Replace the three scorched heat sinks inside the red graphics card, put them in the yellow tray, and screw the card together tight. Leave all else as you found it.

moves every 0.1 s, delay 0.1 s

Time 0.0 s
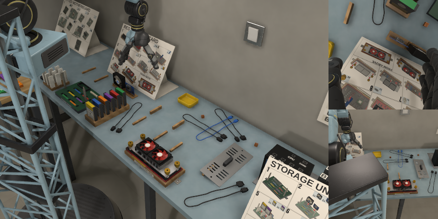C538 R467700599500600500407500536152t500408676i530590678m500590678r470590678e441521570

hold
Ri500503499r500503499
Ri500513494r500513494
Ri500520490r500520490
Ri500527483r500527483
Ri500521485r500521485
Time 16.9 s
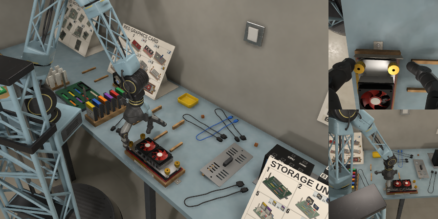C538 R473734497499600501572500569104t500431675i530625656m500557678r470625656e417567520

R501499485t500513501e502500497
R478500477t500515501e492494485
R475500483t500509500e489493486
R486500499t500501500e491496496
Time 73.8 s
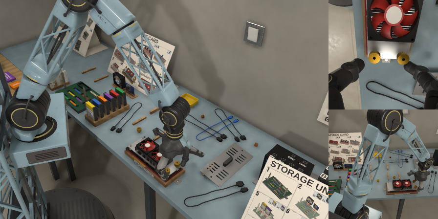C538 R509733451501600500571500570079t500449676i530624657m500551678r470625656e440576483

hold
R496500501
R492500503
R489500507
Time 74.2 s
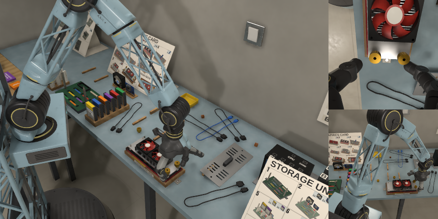C538 R508733451501600500572500570082t500447676i530624657m500552678r470625656e439575483

R486500510m500498500
R480500508m500494500
R480500505m500490500
R500500514m500487500
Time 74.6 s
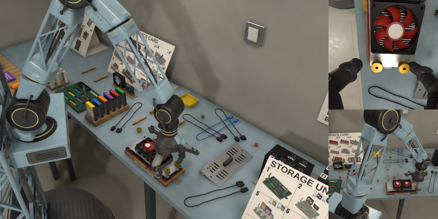C538 R502733454501600500572499570091t500447676i530624657m500561678r470625656e435573484

R522500525m500485499
R525500519m500492499
R515500503m500501500
R512499491m500504501
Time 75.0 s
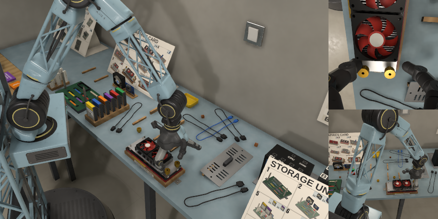C538 R507734461500600500572500570079t500445676i530624657m500547677r470625656e438575488

R517500488m500504501
R523499493t500507500
R522499496t500511501
R498500485t500515501e501500495
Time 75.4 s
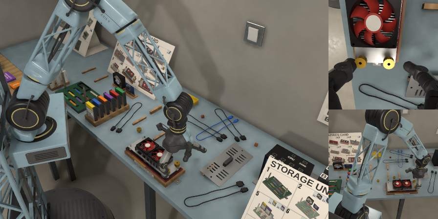C538 R513733457500600500572500569091t500436675i530624657m500551678r470625656e442577486

R472500472t500515501
R471499480t500507500
R486499499t500499500
R492501513t500496500
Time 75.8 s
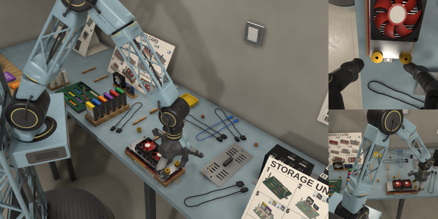C538 R507733449501600500571499570079t500451676i530624657m500552678r470625656e439575483

R486500514
R480500508m500495500
R481501505m500490500
R500500514m500487500
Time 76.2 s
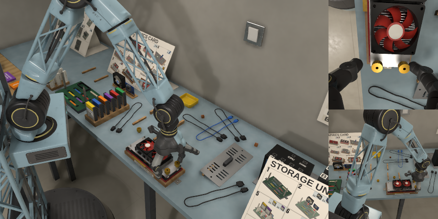C538 R503733454501600500572499570090t500447676i530624657m500561678r470625656e436573484

R521500525m500486500
R525501519
R516500503m500501500
R512499491
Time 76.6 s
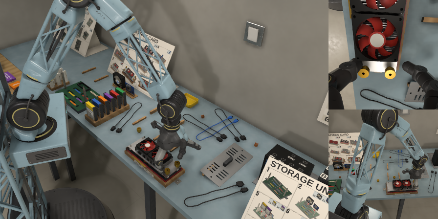C538 R507734461500600500572500570080t500444676i530624657m500547678r470625656e438575488

R517500488t500503499m500504500
R523500493t500507499
R522499496t500511500
R498499485t500514500
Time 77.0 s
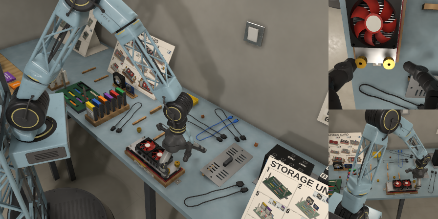C538 R514734457500600500572500569091t500437675i530624657m500551678r470625656e443578486

R473500472t500515500
R472499480t500508500
R486500500t500499500
R491501513t500496500e494498509
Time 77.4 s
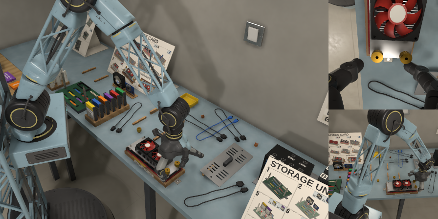C538 R507733450501600500572499570078t500451676i530624657m500552678r470625656e439575482

R486500513
R480500508m500495500
R481501505m500490500
R501500515m500486500
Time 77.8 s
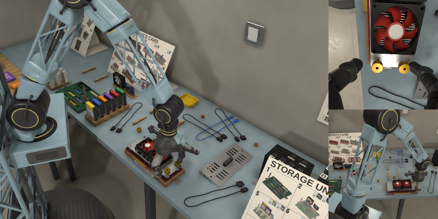C538 R502733454501600500572499570091t500447675i530624657m500562678r470625656e435573484

R522500525m500485500
R525500519m500493500
R515500503m500501500
R512499491m500504500
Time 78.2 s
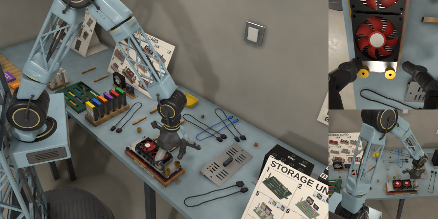C538 R507734461500600500572500570080t500444676i530624657m500547678r470625656e438575488

R518500488
R523500493t500507500
R522499497t500511501
R501500489t500514501
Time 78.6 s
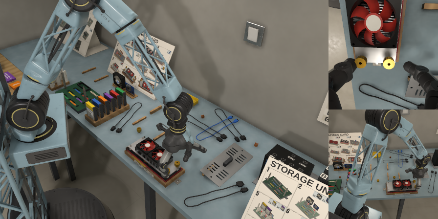C538 R514734457500600500572500569091t500437675i530624657m500551678r470625656e443578487

R478500478t500515501
R476499480t500510500
R490499492t500501500
Rt500496500
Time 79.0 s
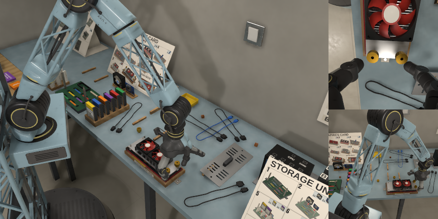C538 R508733450501600500571499570077t500451676i530624657m500551678r470625656e440576482

hold
hold
hold
R496500502
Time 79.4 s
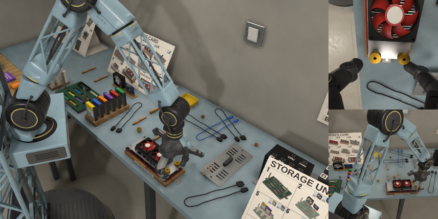C538 R508733451501600500571500570080t500448676i530624657m500551678r470625656e440576483

R492500503
R489500507
R486500510
R480500508m500494501
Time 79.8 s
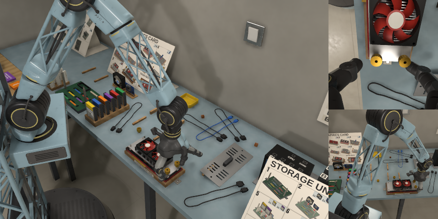C538 R506733452501600500572499570086t500447676i530624657m500556678r470625656e438575483

R480500505m500491501
R500500513m500487500e500500510
R521500524m500486500
R524501518
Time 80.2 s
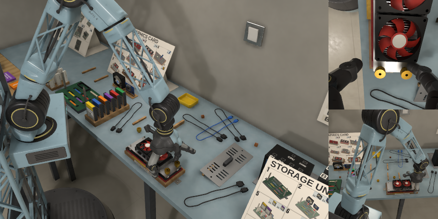C538 R503733458501600500571499570081t500447676i530624657m500551678r470625656e436574487

R514500501m500501500
R511499490m500504500
R516500489
R522500493
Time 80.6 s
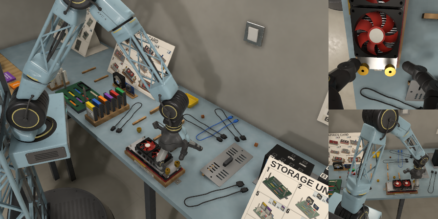C538 R509734459500600500572500569086t500440676i530624657m500550678r470625656e440576487

R521499495t500509500
R499499484t500513500
R474500473t500513500
R473499480t500507500
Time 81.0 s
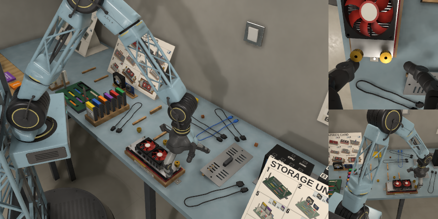C538 R512734453500600500571500570082t500446676i530624657m500551678r470625656e441576483

R486500500t500499500
R492501513
R486500514t500497500
R480500508m500495500
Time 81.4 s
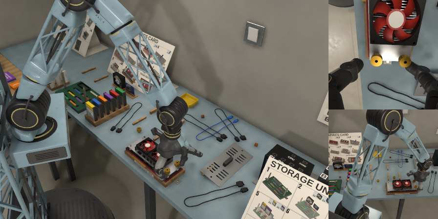C538 R507733452501600500572499569084t500448676i530624657m500556678r470625656e438575483

R481501505m500491500
R500500514m500487500
R521500524m500486500
R524500518
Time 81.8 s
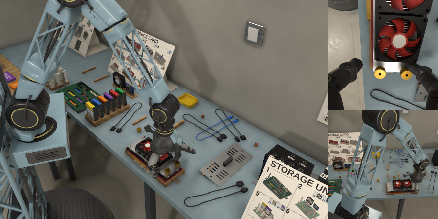C538 R502733456501600500572499570084t500447676i530624657m500554678r470625656e435573485

R515500502m500501500
R511499491e508505500
R516500489m500504500
R522500493t500505500
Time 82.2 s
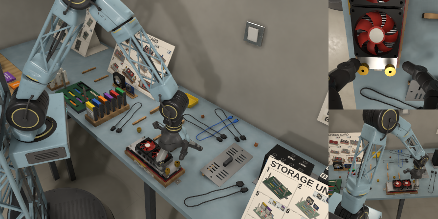C538 R509733459500600500572500569086t500440676i530624657m500550678r470625656e440576487

R521499495t500510500
R499500485t500512500
R474500473t500513500
R473499480t500506500
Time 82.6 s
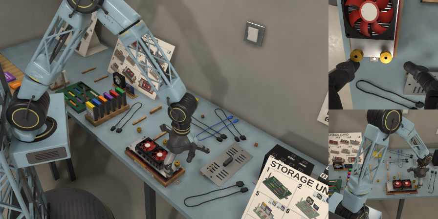C538 R514734455500600500571500570084t500444676i530624657m500551678r470625656e442578486

R486499500t500499500
R492501513
R486500514t500497500m500498500
R480500508m500495500
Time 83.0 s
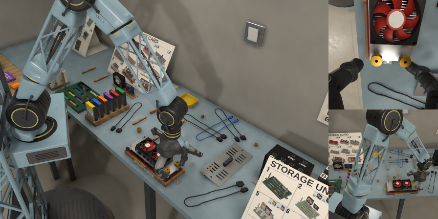C538 R507733452501600500572499569084t500448676i530624657m500556678r470625656e438575483

R481501505m500490500
R500500514m500487500
R521500524m500485500
R524500518m500492500
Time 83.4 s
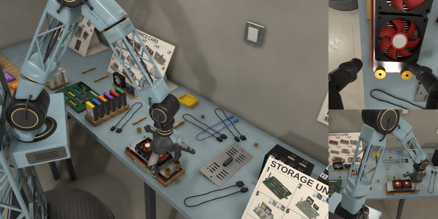C538 R503733458501600500572499570081t500447676i530624657m500551678r470625656e436574486

R515500502m500501500
R511499491m500504500
R516500489
R522500493t500505500e513508501
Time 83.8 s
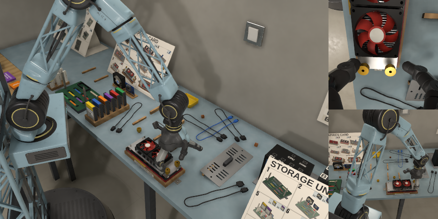C538 R509733458500600500572500569086t500441676i530624657m500550678r470625656e440576486

R522500496t500509500
R501500489t500511500
R479500479t500512500
R478499481
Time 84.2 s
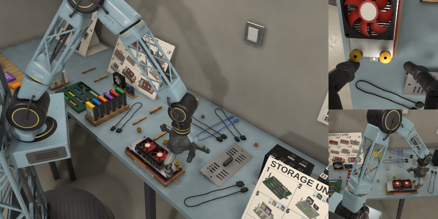C538 R513734454500600500571500570082t500446676i530624657m500551678r470625656e441577484

R491499493t500500501
Rt500497500
R500500500
Rt500498500
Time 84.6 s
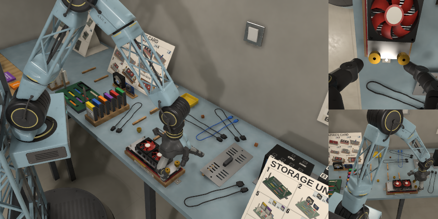C538 R509733451501600500571500570080t500448676i530624657m500551678r470625656e440576483

hold
R498500501
R494500502
R490500504
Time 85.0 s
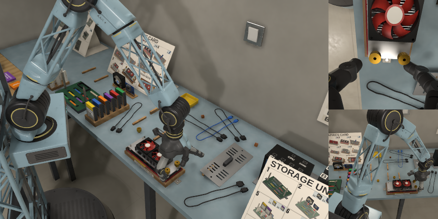C538 R508733451500600500571500570081t500447676i530624657m500551678r470625656e439575483

R486500508
R482500509
R478500505m500491500
R489500509m500487500
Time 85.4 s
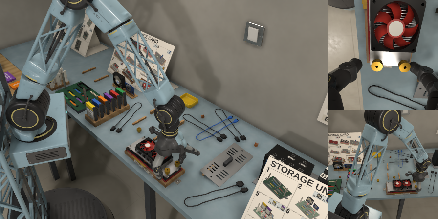C538 R503733454501600500572499570092t500446676i530624657m500562678r470625656e435573484

R513500522m500484500
R526500524m500486500
R520500511m500498500
R512500495m500503500
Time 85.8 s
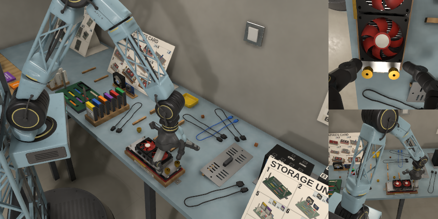C538 R507734461500600500572500570079t500445676i530624657m500547678r470625656e438575488

R514499489m500505500
R520500491t500505500
R525500496t500509500
R512500491t500513500
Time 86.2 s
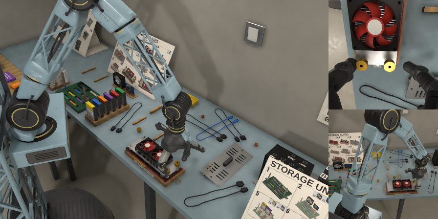C538 R513733457500600500572500569091t500436675i530624657m500551678r470625656e442577486

R483500476t500515500e493496490
R468499474t500512500e486491489
R478499490t500502500
R491500507t500497500
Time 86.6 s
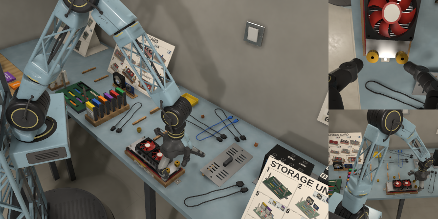C538 R508733450500600500571500570078t500450676i530624657m500551678r470625656e440576483

R489501513
R482500511m500495500
R478500505t500498500m500491500
R490500509m500487500
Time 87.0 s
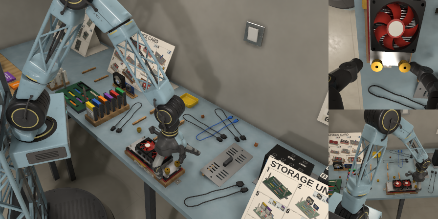C538 R503734454501600500572499570091t500448676i530624657m500561677r470625656e435573484

R513500521m500484500
R526500524m500487500
R520500511m500498500
R512499495m500504500
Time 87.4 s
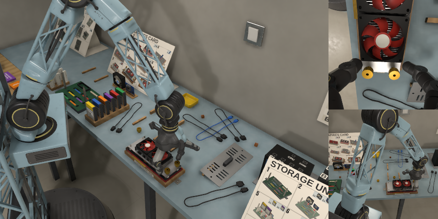C538 R507734461500600500572500570078t500445676i530624657m500546678r470625656e438575488

R514499489
R520500491t500505500
R525500496t500509500
R513500493t500513501
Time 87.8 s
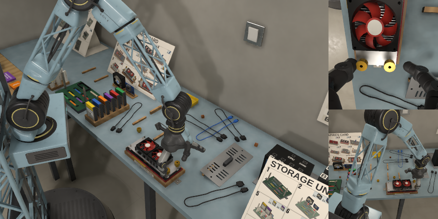C538 R513733457500600500572500569091t500436675i530624657m500550678r470625656e442578487

R487500482t500515501
R474499478t500513500
R483499486t500504500
Rt500498500
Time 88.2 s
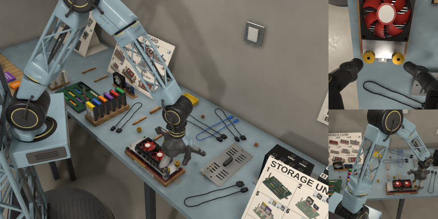C538 R509733451501600500571500570078t500450676i530624657m500551678r470625656e440576483

Rt500495500
hold
hold
R497500503
